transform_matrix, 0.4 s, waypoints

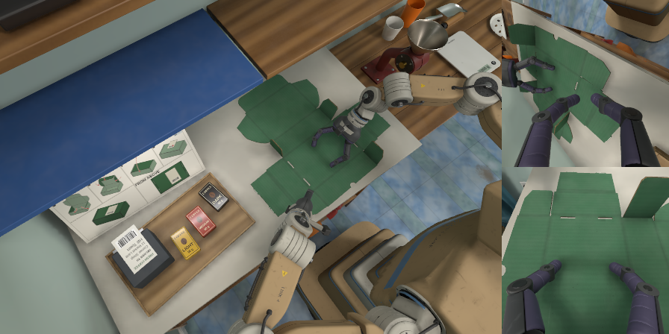R 486 21 867, -2 62 -78, 100 3 0, 74, tips 0 -45 146, 0 45 146. L 383 196 929, 29 -52 -80, -36 72 -59, 16, tips 0 17 146, 0 -16 147. Base. Camera 249 485 1874, 31 -22 -93, -57 -82 0
right matrix: -0.026 1.000 -0.015 0.486 0.783 0.030 0.622 0.021 0.622 0.004 -0.783 0.867; gripper: 0.074; thumb: 0.000 -0.045 0.146; index: 0.000 0.045 0.146
left matrix: -0.888 -0.362 0.285 0.383 -0.460 0.718 -0.522 0.196 -0.016 -0.595 -0.804 0.929; gripper: 0.016; thumb: 0.000 0.017 0.146; index: 0.000 -0.016 0.147
base: 0.000 0.000 0.000

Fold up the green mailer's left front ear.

right matrix: -0.019 1.000 -0.016 0.484 0.791 0.025 0.611 0.022 0.612 -0.001 -0.791 0.855; gripper: 0.078; thumb: 0.000 -0.047 0.146; index: 0.000 0.046 0.147
left matrix: -0.878 -0.376 0.294 0.386 -0.478 0.690 -0.544 0.204 0.002 -0.619 -0.786 0.878; thumb: 0.000 0.016 0.146
